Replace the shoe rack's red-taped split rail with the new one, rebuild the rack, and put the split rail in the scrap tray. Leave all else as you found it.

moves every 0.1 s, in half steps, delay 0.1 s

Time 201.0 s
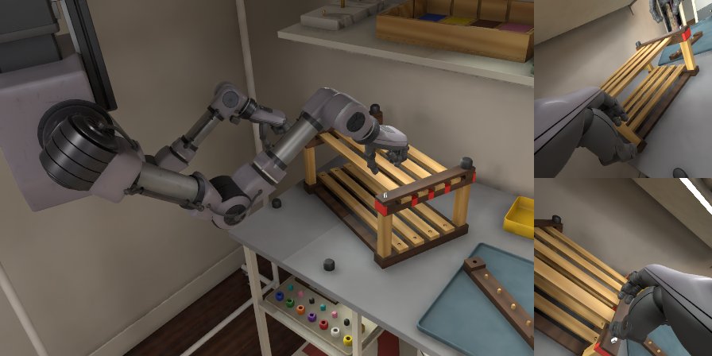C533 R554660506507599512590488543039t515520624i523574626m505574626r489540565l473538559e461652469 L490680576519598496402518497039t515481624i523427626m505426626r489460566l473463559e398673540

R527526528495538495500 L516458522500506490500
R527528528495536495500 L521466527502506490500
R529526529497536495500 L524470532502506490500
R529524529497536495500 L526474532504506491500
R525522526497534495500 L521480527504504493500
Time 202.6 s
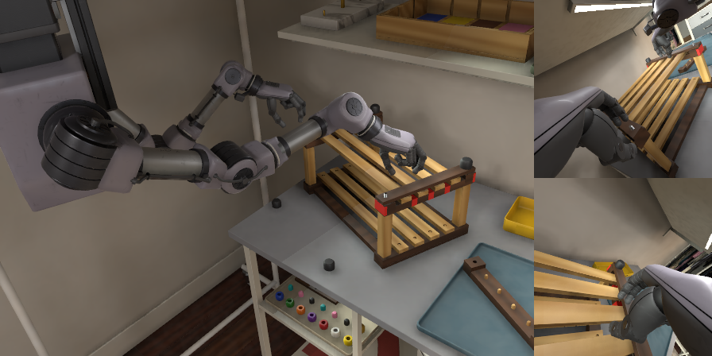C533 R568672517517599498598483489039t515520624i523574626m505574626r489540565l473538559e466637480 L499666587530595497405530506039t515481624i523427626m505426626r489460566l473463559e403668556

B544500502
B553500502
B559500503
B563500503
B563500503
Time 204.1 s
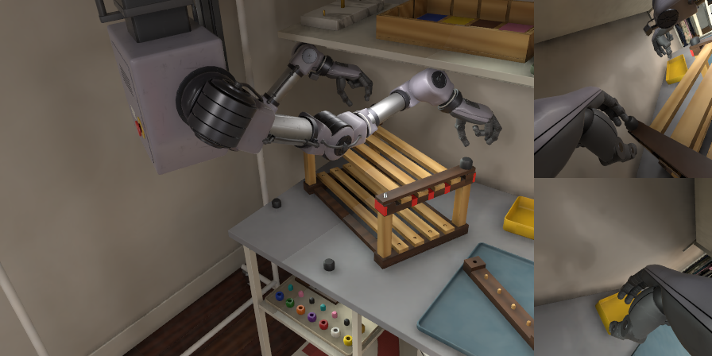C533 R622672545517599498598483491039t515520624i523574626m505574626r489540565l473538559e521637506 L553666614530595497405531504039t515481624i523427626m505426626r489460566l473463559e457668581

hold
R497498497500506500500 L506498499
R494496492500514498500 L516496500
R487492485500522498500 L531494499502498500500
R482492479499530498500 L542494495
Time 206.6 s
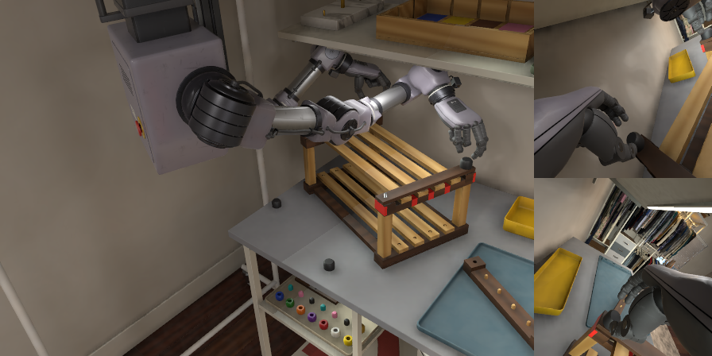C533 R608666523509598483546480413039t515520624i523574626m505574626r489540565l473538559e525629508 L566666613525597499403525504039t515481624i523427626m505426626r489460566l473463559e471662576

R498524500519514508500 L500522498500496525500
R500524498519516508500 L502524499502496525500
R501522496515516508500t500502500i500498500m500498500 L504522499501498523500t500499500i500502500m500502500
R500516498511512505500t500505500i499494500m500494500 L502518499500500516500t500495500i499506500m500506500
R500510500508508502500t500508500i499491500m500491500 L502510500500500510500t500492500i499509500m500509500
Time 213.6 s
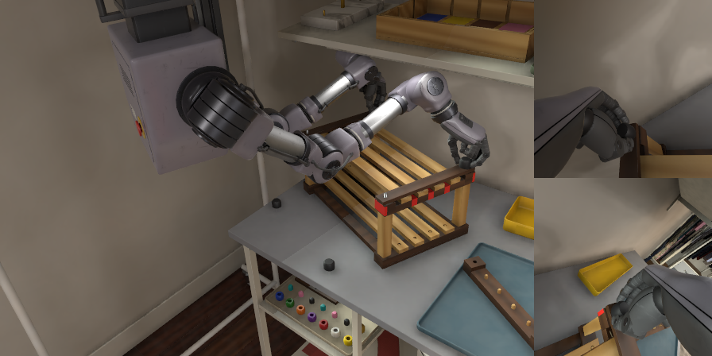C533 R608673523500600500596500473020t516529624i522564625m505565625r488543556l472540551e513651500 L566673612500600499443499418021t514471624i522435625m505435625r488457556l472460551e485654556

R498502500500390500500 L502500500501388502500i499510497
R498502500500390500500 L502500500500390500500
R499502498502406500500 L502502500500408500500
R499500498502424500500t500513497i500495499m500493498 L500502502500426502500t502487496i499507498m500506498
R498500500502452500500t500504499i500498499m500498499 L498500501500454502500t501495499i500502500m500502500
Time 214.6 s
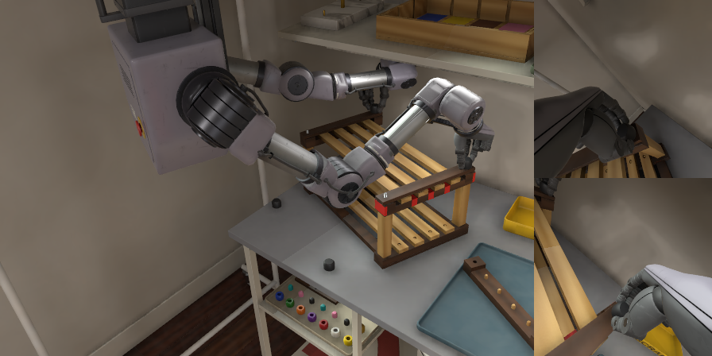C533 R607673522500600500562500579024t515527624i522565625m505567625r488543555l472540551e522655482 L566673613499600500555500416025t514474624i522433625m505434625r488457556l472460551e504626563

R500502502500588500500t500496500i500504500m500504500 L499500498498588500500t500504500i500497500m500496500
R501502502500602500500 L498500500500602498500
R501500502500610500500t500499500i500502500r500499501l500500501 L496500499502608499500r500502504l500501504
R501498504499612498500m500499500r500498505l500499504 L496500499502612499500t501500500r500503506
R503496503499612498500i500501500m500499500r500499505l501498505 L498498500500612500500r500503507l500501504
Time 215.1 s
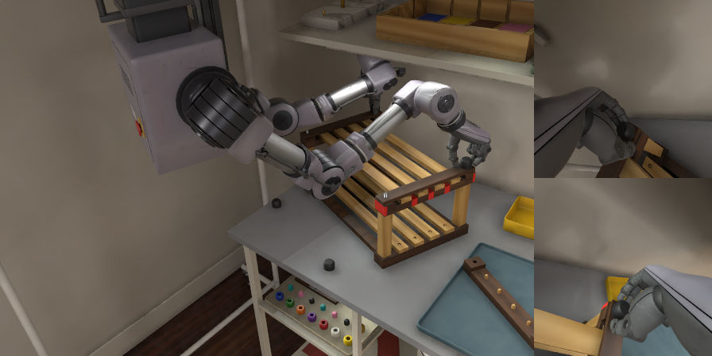C533 R607673522499600501599501513032t515523624i522569625m505571625r488543556l472540551e513655495 L566673612500600499479499402033t514477624i523430625m505429625r488458557l472460552e490649555

R503498503498612500500t500499500r500499505l501498506 L498498501500610500500r500501505l500501504
R504498501498612500500i500501500r500499505 L500498500500610498500i500499500r500500504l500501504
R503498503499610498500t500501500i500499500m500499500r500498506l500500504 L498500500500610498500t500499500i500502500m500502500r500500503
R504498501499594498500t500505500i500495500m500495500r500499504 L498500500498596500500t500495500i500505500m500505500r500500502l500501502
R502498499500572500500t500509500i499492500m500499500 L500498502498574500500t500492500m500505500
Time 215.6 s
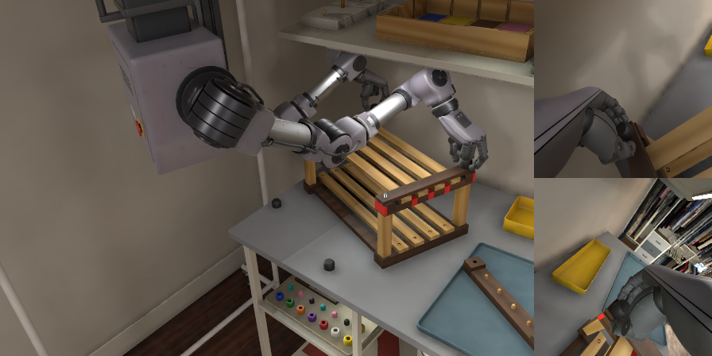C533 R608673523500600500562500422033t515523624i523570625m505571625r489541564l473538558e521639504 L565673612500600501406500467032t515477624i523430625m505430625r489460565l473462559e481657565

R499498496500546500500t500501500i500501500 L500498500498546500500t500496500i500505500m500502500
R499498498500520500500t501504499i500500499m500498499r500500498l500500499 L500498500498518501500t500501500i500501500m500501500
Rt501511497i500496498m500494498r500500497l500500497 L498500500498506501500t501495499i500504499m500504499r500500499l500500499
R500502500500496500500t501512497i499493499m500492498 L498500500498496501500t501487496i499508497m500507497r500500497l500500497
R500502502500468500500t500508498i500495499m500494499r500500497 L500502500500468500500t502482495i499510497m500509496
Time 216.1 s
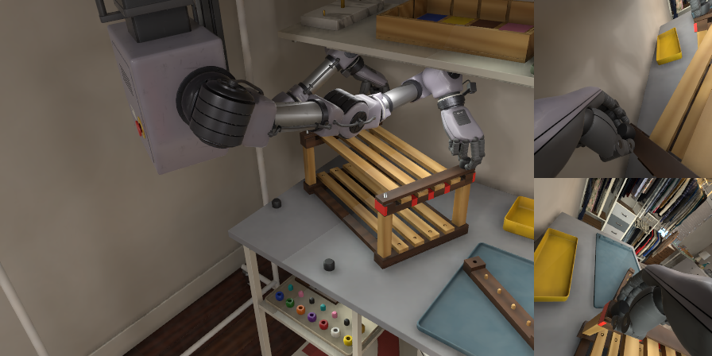C533 R608673523501600500530500404023t516529624i522567625m505568625r489540564l473538559e529625506 L565673612500600500400500503025t515473624i522433626m505433626r489460566l473463559e480655574

R500500502500438502500t500509497i500494499m500494498r500500497l500500498 L502502499500438500500r500500497l500500497
R498502500500414502500t500511497l500500498 L500500498500414500500t502483495i499510497m500508497r500500497l500500498
R498502500500396500500t501513497i500494499m500494498r500500497l500500498 L500500498500396500500l500500498
R496500499500390498500t501515496i500493499m500493498l500500498 L502500499500388500500r500500497l500500498
R496500499500390500500i499493498r500501497l500501498 L502500499501390502500r500499497l500499498
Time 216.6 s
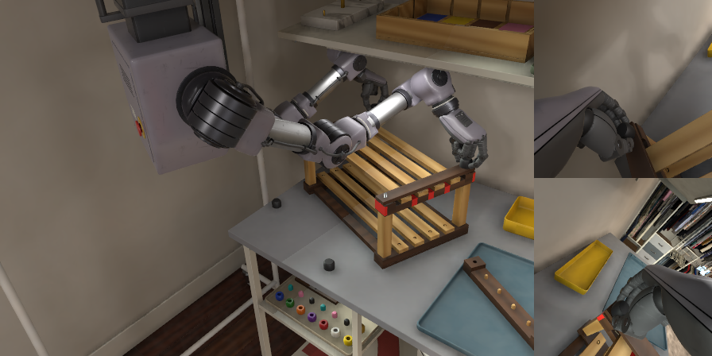C533 R608673523500600500579500438022t515529624i522566625m505566625r489540560l473538555e518644503 L565673612500600499416499446021t514471624i522434625m505435625r489460561l473463555e482657561

R496502499500388500500t501515495m500492497l500501498 L502500500501388502500
R498502500500390500500r500501498l500501498 L502500500502390500500t503483495r500499498l500499498
R498502500500392500500 L502500500502390500500
R499500498500394500500 L502500500501392502500r500499498l500499498
R499500498500406500500r500501499l500501499 L501500502501406502500
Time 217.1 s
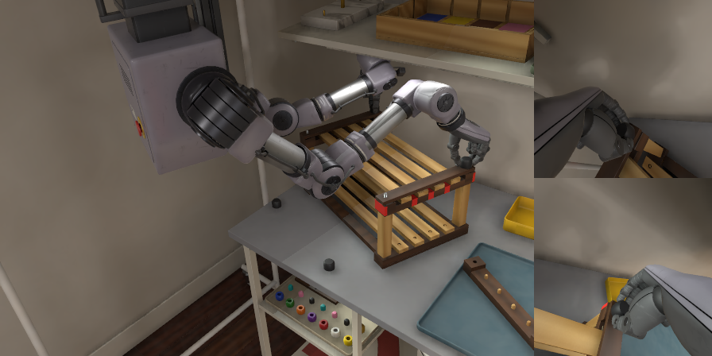C533 R607673523500600500594500534021t515530624i522566625m505566625r488541557l473539552e514656492 L566673612500600499501499400021t514471624i522435625m505435625r488459558l473461552e493645557

R500500500500426500500t501511497i500495499m500494498 L500500502500428500500t503487496i499507498m500506498
R500500500501454502500t500504499i500498499m500498499 L498500501500456500500t501496499i500502499m500502499r500500501
R500500500501478502500t500499500i500501500m500501500r500499501l500499501 L498500501500478500500t499500500i500499500m500499500r500501501l500501501
Lt500501500
R498500500500504500500i500501500m500501500 L500500500500504500500i500499500m500499500
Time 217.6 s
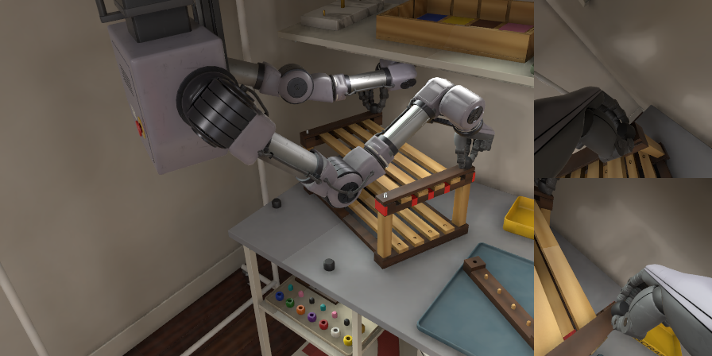C533 R607673523501600500561500579023t515529624i522566625m505567625r488542556l472540551e522655482 L566673613500600500555500416023t514472624i522434625m505434625r488458557l472461551e503627563

R500502500500532500500t500499500i500501500m500501500 L502500499500532500500t500501500i500499500m500499500
R500502500500562500500t500498500i500503500m500502500 L502500499500562500500t500502500i500497500m500497500
R500502502500588500500t500498500i500502500 L497502497500588500500m500497500
R501500502500602500500i500501500 L498500500500602500500
R501500504500612500500 L496500499502610500500t500502500r500501504l500500503
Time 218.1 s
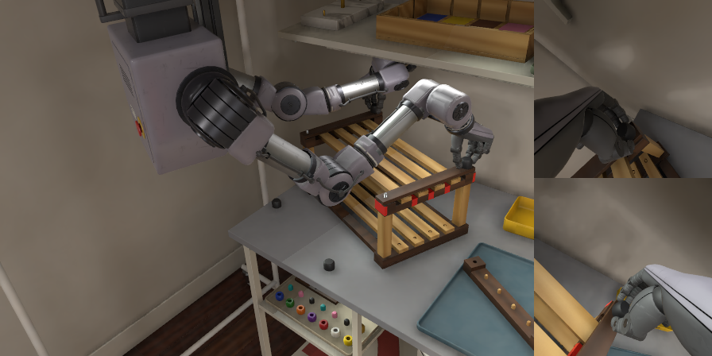C533 R607673522500600500586500550028t515526624i522569625m505570625r488541557l473539552e516656488 L566673612500600499519499402029t514475624i522431625m505431625r488459557l473462552e497640558

R501500502500612500500t500498500i500501500r500499504l500499503 L498500500502610500500t501502500m500499500r500501506l500501505
R501498502499612498500r500499505l500499505 L498500500500610500500i500499500r500501506l500501505
R503498503498612500500r500499506 L498498501500610498500r500500504l500500504
R503498503498610500500l500500503 L498498501500610498500l500500502
R504498501498606500500m500499500r500500504l500500503 L500498500498606500500t500499500i500501500m500501500r500500502l500500502
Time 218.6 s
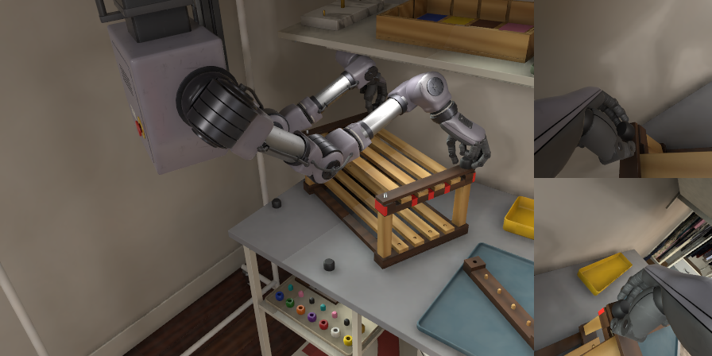C533 R607673523499600501588501452031t515524624i523570625m505570625r489540562l473538556e515647502 L565673612499600500426500433032t515477624i523429625m505429625r489460564l473462558e483656558

R502498500498592500500t500504500i500496500m500495500r500500503 L500498500498592500500t500496500i500505500m500505500r500500502
R502498499499574498500t500507500i499493500 L498498500498574500500t500492500i499508500m500508500
R499498496500542500500t500501501i500499501m500499500 L498500500498544500500t500499500i500499500m500500501
R499500498500516500500t500502500i500501500m500499499r500500499l500500499 Lt501496499i500500499m500501499r500500499l500500499
Rt501509497i500498499m500496498r500500497l500500497 Lt501489497i500504499m500504498r500500497l500500497
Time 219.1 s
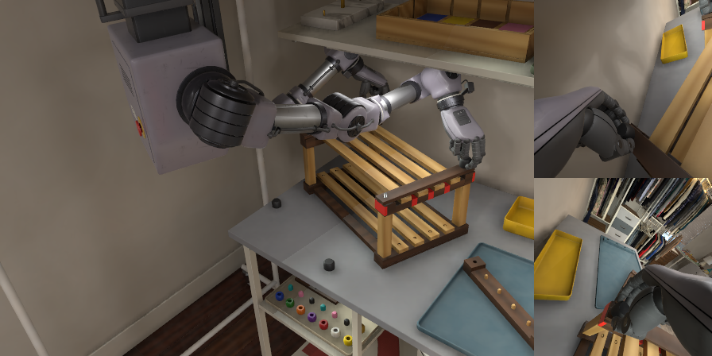C533 R608673523500600500533500406025t515527624i522567625m505567626r489540566l473538559e529626506 L565673612500600501400500500024t515473624i522434625m505433626r489460566l473462559e480656573

Rt502519494i499490497m500489496 Lt501484495i499507498m500507496
R500500500500494500500m500490497r500500497 L500500500500494502500t501486496m500507497r500500497
R501500502500470500500r500500497l500500498 L500500498500472502500t501488497i499507499m500508498r500500497l500500498
R501500502500442500500t501516496l500500498 L502500499500444500500t501491498i500505499m500506499l500500498
R500500500500416500500r500500497l500500498 L502500499500416500500t501490498i500505499r500500497l500500498
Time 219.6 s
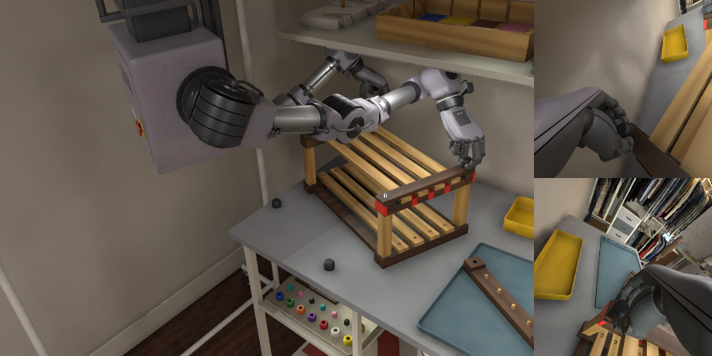C533 R608673523500600500540500408022t515530623i522567625m505565625r489540562l473538556e527630506 L565673612500600500400500492022t515470623i522434625m505433625r489460562l473462556e480656572

R498500500500400500500l500501498 L500500498500398500500t502487497i500506499m500507498l500500498
R498500500500392500500r500501497l500501498 L500502498501392502500t502485496i499507498m500508497r500499497l500499498
R496500499500390500500 L502502500501390502500m500509497l500499498
R496500499498392500500r500501498l500501498 L502502500502390500500r500499498l500499498
R498500500498388500500 L502500500502386500500r500499498
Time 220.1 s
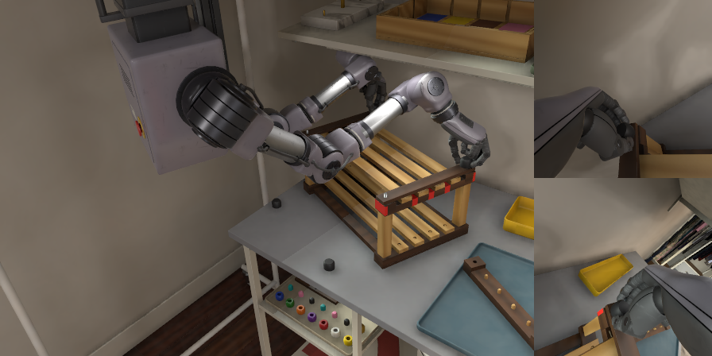C533 R608673523500600500596500473021t515530624i522567625m505565625r488541558l473539553e513651500 L566673612500600499443499418021t515470624i522435625m505433625r488459558l473462553e486654556

R499500498500388500500 L502500500501388502500
R499500498500392500500t501516495r500501499l500501499 L501502502500394502500t503485495r500499499l500499499
R498500500500406500500 L500502502500406500500
R500500500502424500500t501512497i500493499m500494498 L500500502502424500500t502489497i500505499m500506498r500499500
R500500500501454502500t500504499i500498499m500498499 L498500501502454500500t500496499i500502499m500502499r500500501
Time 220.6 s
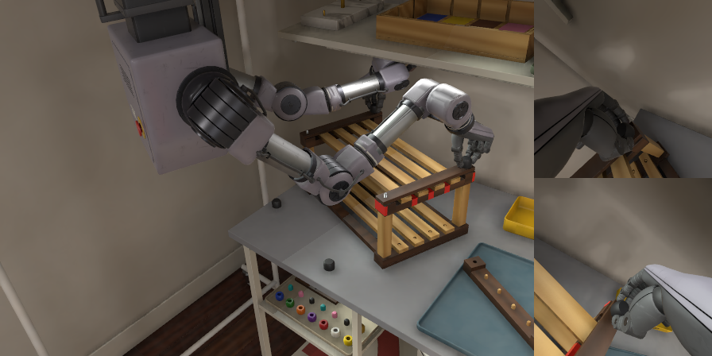C533 R607673523501600499576500564021t515530624i522567625m505565625r488542556l472540551e519656486 L566673612500600499536499407021t515470624i522435625m505434625r488458556l472461551e499635560

R500500498500478502500t500499500i500501500m500501500r500499501l500499501 L498500501500478500500t499500500i500499500m500499500r500501500l500501501
Lt500501500r500501500
R500500500500504500500i500501500m500501500 L500502500498504501500i500499500m500499500
R498502500502532500500t500499500i500501500m500501500 L500502498498532500500t500501500i500499500m500499500
R500502502500562500500t500497500i500503500m500503500 L500502498500562500500t500502500i500497500m500497500
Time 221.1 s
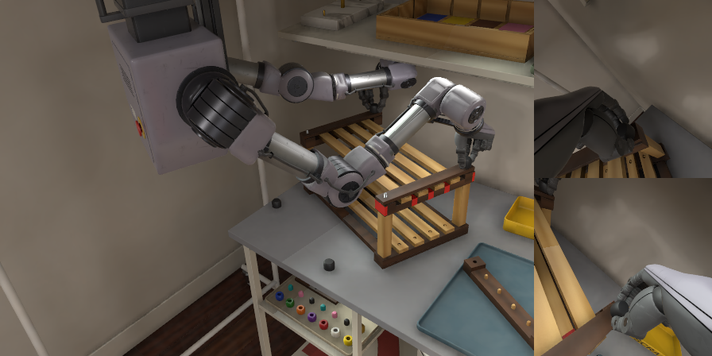C533 R607673523501600500561500579025t515527624i522568625m505567625r488541557l472539552e523654483 L566673613500600500554500416025t515472624i522433625m505432625r488458556l473461552e503626563

R498502501500588502500 L497502497500588500500t500503500
R501500502500604500500i500501500 L498500500500602500500t500502500
R501498502500612498500t500498500m500501500r500499504l500499503 L498500500502610499500t500502500r500500501l500500501
R501500502498610500500m500501500r500499506l500499505 L498500500502608499500r500501505l500501504
R503498503498612500500l500498505 L498498500500610500500t500502500r500501506l500501505
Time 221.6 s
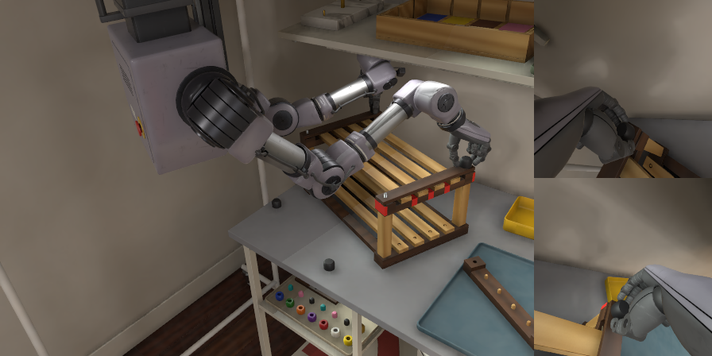C533 R607673523499600501599500512031t515524624i523570625m505570625r488541558l473539552e513655495 L566673612499600499479499402030t515475624i523430625m505429625r488458556l473461552e490648555

R503498503499610498500r500500505l500499504 L498498500500610500500i500499500r500501506l500501505
R502498500499612498500l500499503 L498500500500612498500r500501505l500500504
R502498500498608500500t500501500i500499500m500499500r500500503 L498500500499608498500t500499500i500500501m500502500r500500504
R504496501498594500500t500505500i500496500m500495500 L500498500498594500500t500495500i500504500m500505500
R502496499498576500500i500495500m500492500 L500498500498576500500t500492500i499508500r500500501
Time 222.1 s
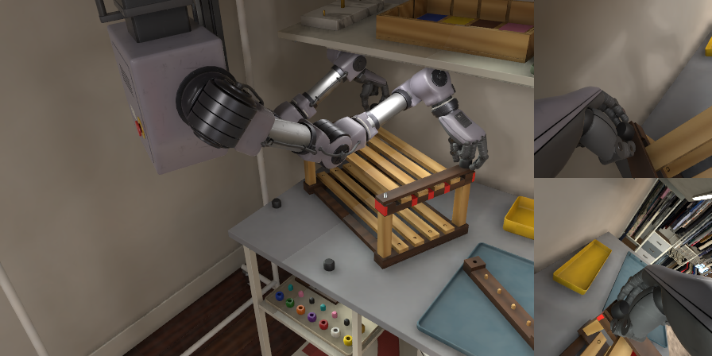C533 R608673523500600500563500422032t515523624i523570625m505570625r489540565l473537559e521639504 L565673612500600501406500466032t515477624i523429625m505430625r489460565l473462559e481657565

R501498496500546500500t500504500m500495500 L498500500498548500500t500497501i500505500m500505500
R499500498500522500500t500501500i500496500m500501500 L498502500498522501500t500501500i500499500m500501500
Rt500499500i500496500 Lt501494498i500502499m500504498r500500499l500500499
R500502500500496500500t501503499i500499500m500497499 L500502500498496501500t501487496i500505498m500507497r500500497l500500497
R500502502500468500500t501509498i500497499m500493498r500500498l500501499 L500500500500468500500t502483495i499508498m500509497
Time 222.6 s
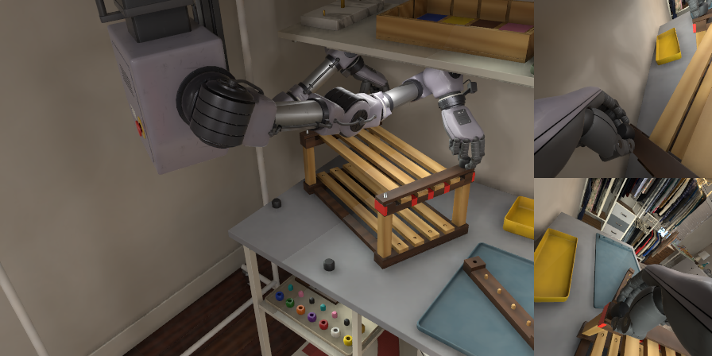C533 R608672523501600500529499404025t515526625i522565626m505568626r489540566l473537559e530624506 L565673612500600500400500504025t515473624i522433625m505433625r489460566l473462559e480655574

R498502501500438500500t501510498r500500497l500500497 L500500500500438500500m500509497r500500497
R496502499500412500500t501510498i500497499 L500500498500412500500i499508498m500510496r500500497l500500498
R498500500500396500500t500510498i500496499m500494499r500500497l500500498 L502500499500396500500l500500498
R496500499500390500500t499512497i500495498m500493498r500500497l500500498 L502500499502388500500r500500497l500500498
R496500499498392500500t499513496i500494498m500492497l500500498 L502500499501390502500t502484496m500510497r500499497l500499498
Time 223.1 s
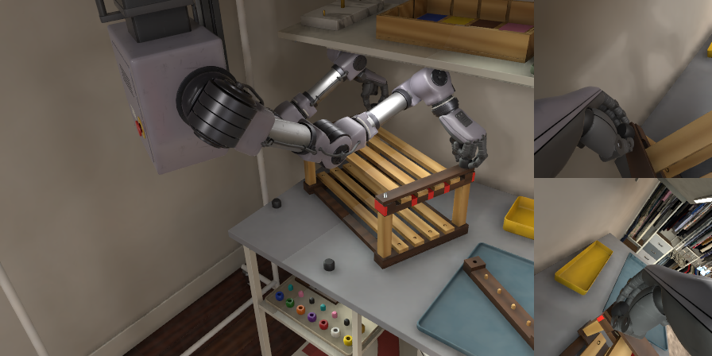C533 R608673523500600500579500438021t516529624i522564625m505566625r489540563l473537556e518644503 L565673612500600499416499446021t515471624i522435625m505434625r489460561l473462555e482656561

R498502500498388500500t499515496i499493498m500491497r500500497l500500498 L502500500501388502500
R498500500500388500500t500516495i499492498m500490496l500501498 L502500500502388500500r500499498l500499498
R499500498502388500500r500501497l500501498 L502500500502388500500
R499500498502394500500l500501498 L502500500502394500500t501484495r500499498l500499498
R498500500502408500500r500501498 L501500502500408502500
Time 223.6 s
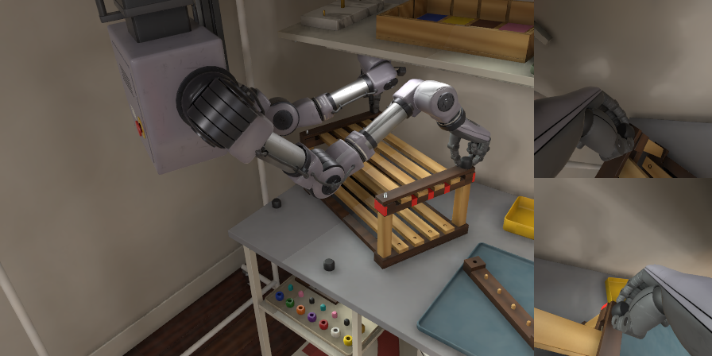C533 R607673523500600499594500534020t515529624i522563625m505565625r489540559l473538553e514655492 L566673612500600499502499400021t515471624i522435625m505434625r488459557l473461552e494644557

R500500500502426500500t500512496i500495498m500493497 L500500502500426502500t501488497i500505499m500507498
R500500500502452500500t500504499i500498499m500497499r500500501 L498500501500452500500t501496499i500502499m500503499r500500501l500500501
R500500498501480502500t500499500i500501500m500501500l500500501 L498500500500480500500t501500500i500499500m500500499r500501501l500501501
Lt501501500m500499500
R500500500500504502500i500501500m500501500 L500500500500504500500i500499500m500499500
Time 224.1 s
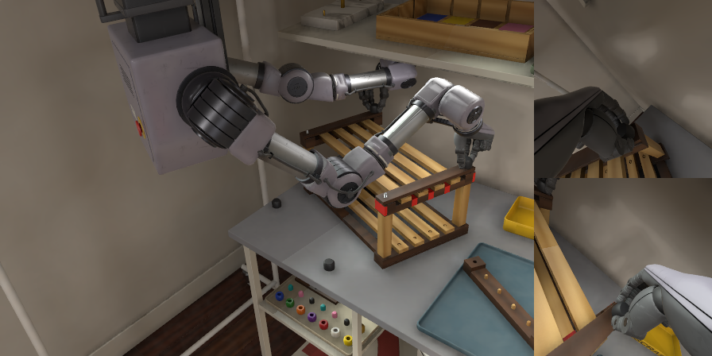C533 R607673523501600500561500579022t515528624i522564625m505566625r488541558l473539552e522655482 L566672613500600500555500417023t515472624i522434625m505433625r488458557l472461552e504626563

R500500500500530500500t500499500i500501500m500501500 L500502498500532500500t500501500i500499500m500499500
R500500502500562500500t500497500i500503500m500503500 L500502498500562500500t500503500i500497500m500497500
R500502502500588500500t500496500i500504500m500504500 L497502497500588500500
R501502502500602500500t500497500 L498500500500602500500r500500501
R501500502500610500500t500499500 L496500499500610500500t500502500i500499500r500501504l500501503
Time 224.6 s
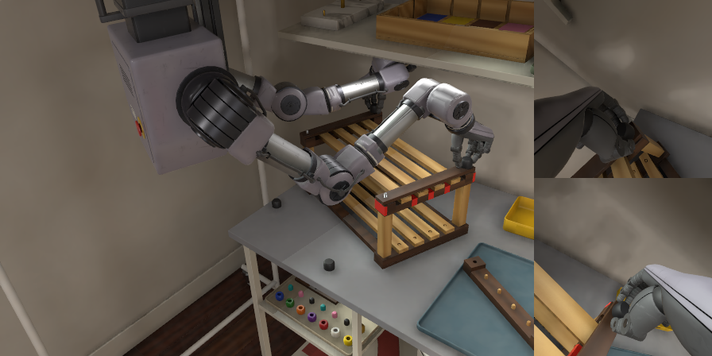C533 R607673523500600500587500550029t515524624i522568625m505570626r488541558l473539553e517656489 L566673612500600499518499402029t515475624i522431625m505430625r488459557l473461552e497640558

R501500502498610500500i500501500r500499504l500499503 L498500500500608498500i500499500r500501506l500501505
R503498503499612498500i500501500r500499505l500499505 L498498500500610498500r500501506
R501498502499610498500r500499506l500499505 L498498500500610500500r500500504l500500504
R501498502498610500500i500501500r500500504 L498498500500608500500i500499500r500500503
R503498503498610500500t500501501i500500501m500498500r500500503l500500502 L500498500500608498500t500499500i500500501m500502499l500500502
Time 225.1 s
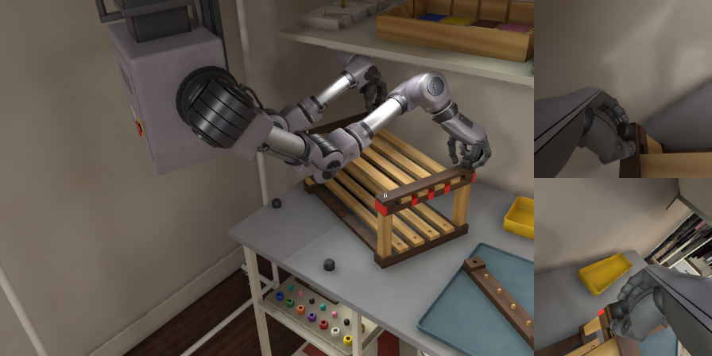C533 R608673523500600501588501453032t515523624i523570625m505571625r489540563l473538557e515648501 L565673612499600500427499432032t515477624i523430625m505429626r489460564l473462557e484655558

R504498499498594500500t500505501i500496501m500494500 L500500502499594498500t500495500i500504500m500506499
R503498497500574500500t500505500i499492500m500499500 L500500502498576500500t500492500i499508500m500505500
R500498498500542500500t500507500i499494500 L498498500498542501500t500496501i499506500m500504501
Rt500502499i500498499m500498499 L498498500498516500500t500501500i500501500m500499500
Rt500507498i500496499m500494499r500500499l500500499 Lt500494498i500503499m500503499r500500499
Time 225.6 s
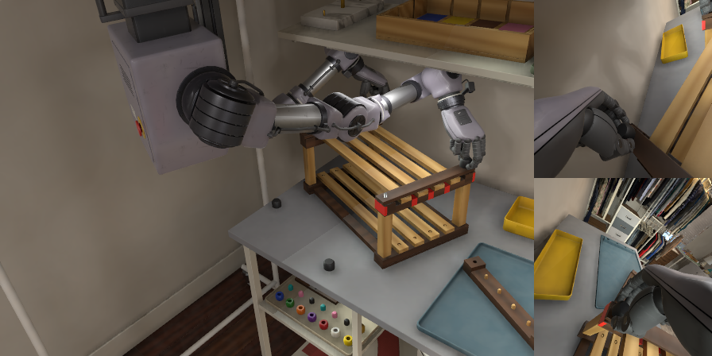C533 R608672523500600500533500406025t515528625i522566626m505570626r489540566l473538559e529626506 L565672612500600501400500500024t515473625i522434626m505434626r489460566l473462559e480656573

Rt501512497i499493498m500492498r500500497l500500497 Lt501486496i500506498m500506497r500500497l500500497
R500500500500494500500t501513496i499492498 L500500500500494502500t502482495i499510497m500509497
R498502501500472500500m500493498r500500497 L502500499500472502500r500500497
R498502501500444500500r500500497l500500498 L502500499500444500500t502483495i499511497m500509497r500500497l500500498
R496500499500418500500t501513497i499492498l500500498 L500500498500416500500l500500498
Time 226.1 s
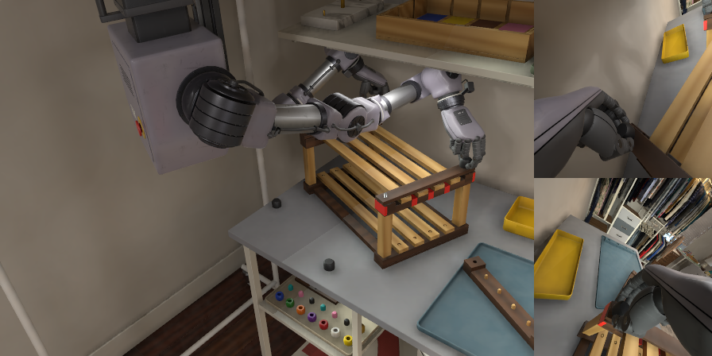C533 R608673523500600500540500408021t516530624i522565625m505567625r489540563l473538556e527629506 L565673612500600500400500492022t515471624i522434625m505434625r489460563l473462556e480656571

R496500499500398500500t501515495i499491497m500493497r500500497l500500498 L500500498500396500500r500500497l500500498
R496500499500390500500t501517495i499490497m500492497r500501497l500501498 L502500499500390500500i499510497r500499497l500499498
R496500499500390500500t501518494m500491497l500501498 L502500499501392502500
R498500500500388498500r500501498l500501498 L502500500501388502500r500499498l500499498
R499500498500388498500r500501498l500501498 L502500500502386500500
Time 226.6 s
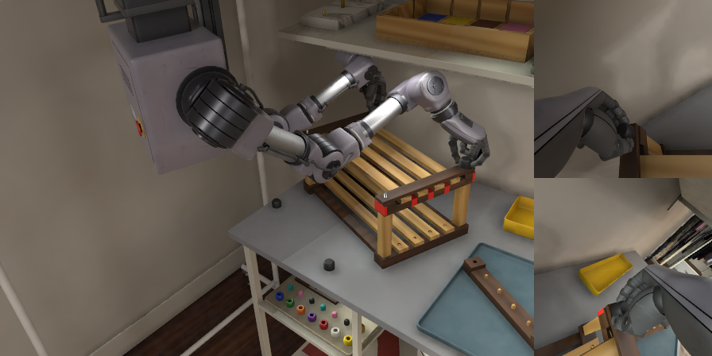C533 R607673523499600500596501473020t516530624i522565625m505566625r488541558l473538553e513650500 L566673612500600499443499418022t514471624i522434625m505435625r488459558l473461553e486654556

R499500498500390500500 L502500500502390500500
R498500500500392500500 L502500500501392502500t503482495r500499499l500499499
R500500500502406500500r500501499l500501499 L502500500501406502500
R500500500502426500500t500513496i499493498m500493498 L500500502500428502500t503487496i499507498m500506498
R500500498501452502500t500505499i500498499m500498499 L498500501500454500500t501496499i500502499m500502499
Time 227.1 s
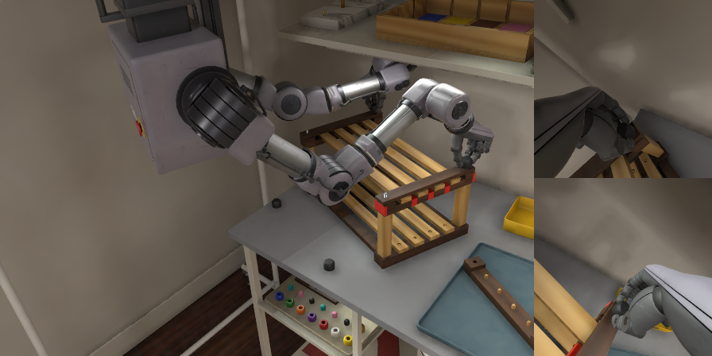C533 R607673523501600499577500564020t516530624i522564625m505566625r488542556l472539551e518656486 L566672612500600500536500407021t514471624i522435625m505435625r488458556l472460552e500635560

R500500500501480502500t501500500i500501500m500501500r500499501l500499501 L498500501500480500500t500501500i500499500m500499500r500501501l500501501
Rt500499500
R500500500500504500500i500501500m500501500 L500500500500504500500t500501500i500499500m500499500
R500500500500530500500t500499500i500501500m500501500 L500502498500532500500i500499500m500499500
R500502502500562500500t500498500i500503500m500503500 L500502498500562500500t500503500i500497500m500497500
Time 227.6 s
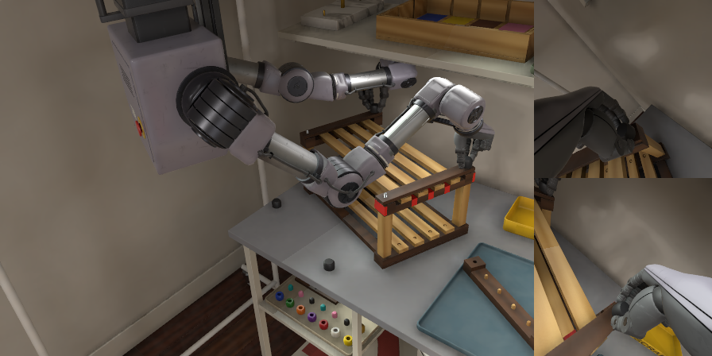C533 R607672522501600500562500579024t516528624i522566625m505568625r488542557l472539552e522655483 L566672613500600500554500416025t514473624i522433625m505433625r488459557l473461552e503626563

R500502502500588500500t500496500i500504500m500503500 L497502497500588500500i500497500m500496500
R501500502500602500500m500502500 L498500500500602500500i500497500
R501498502500610500500r500500501l500500501 L498500500500608500500t500502500i500499500m500499500r500500501l500500501
R501500504500610500500r500499505l500499504 L498500500502608499500r500501505l500501504
R503498503499610498500r500499505l500499505 L498498500500610498500t501501500r500501506l500501505
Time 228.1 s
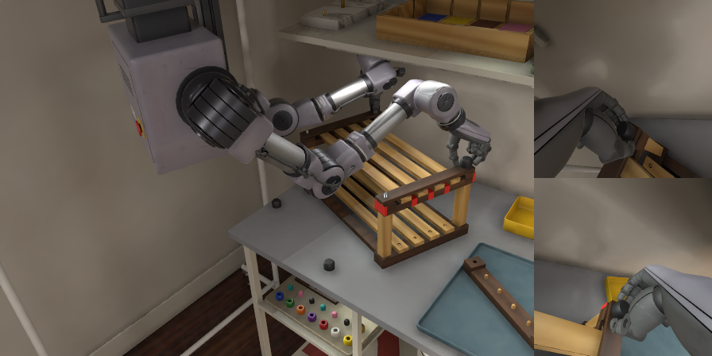C533 R607673522499600500599501512032t516524624i523570625m505571625r488542557l473539552e513654495 L566673612499600499478499402032t514476624i523429625m505429625r488459557l473461553e490648555

R501498502499610498500t499499500r500499506l500499505 L498498500500608500500r500501506l500501505
R503498503499612498500r500499505l500499504 L498498501500608500500r500500504
R504498501498610500500t499502500i500498500m500498500 L498500500500610500500t500499500i500502500m500501500r500500503l500500502
R502498499498596500500t500505500i500495500m500495500r500500502 L498500500498596500500t500495500i500505500m500505500
R502498499500576500500m500495500 L500498500498576500500t500492500m500500501
